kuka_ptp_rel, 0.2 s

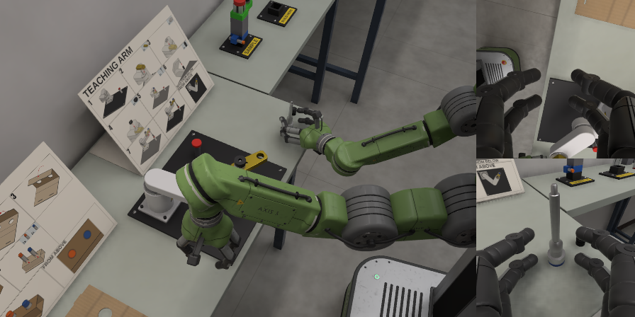R joints -23 -21 49 38 77 70 -1, 557 -225 39, 73 -62 -30, -64 -76 0, 47, tips 18 -32 146, 18 32 147, -18 32 146, -18 -31 147. L joints 17 32 36 49 70 -159 -126, 607 356 240, 0 1 -100, 100 1 0, 34, tips 19 25 146, 18 -25 146, -18 -25 146, -18 25 146. Torso joints 832. Base. Camera 417 774 1155, 18 -58 -80, -95 -30 0

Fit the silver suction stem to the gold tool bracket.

R: PTP_REL {A1 1.76, A2 2.19, A3 -1.89, A4 -1.25, A5 -0.56, A6 -2.07, A7 1.62}
R: GRIP(47.3)
L: PTP_REL {A1 0.02, A2 -0.16, A3 0.22, A4 0.00, A5 0.11, A6 -0.11, A7 0.09}
